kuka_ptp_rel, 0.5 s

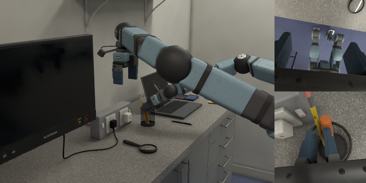R joints 99 30 -122 69 -130 30 -98, 881 -289 107, 82 3 -58, -5 -99 -12, 16. L joints 120 26 -107 69 -64 97 -139, 701 204 378, 0 0 -100, 0 -100 0, 94. Torso joints 303. Camera 30 1257 648, 49 -83 -25, -86 -51 -1

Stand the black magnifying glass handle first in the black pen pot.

R: PTP_REL {A1 1.51, A2 2.07, A3 0.55, A4 4.61, A5 -1.96, A6 2.77, A7 2.04}
L: PTP_REL {A1 0.05, A2 0.07, A3 0.01, A4 0.14, A5 0.00, A6 -0.01, A7 0.07}
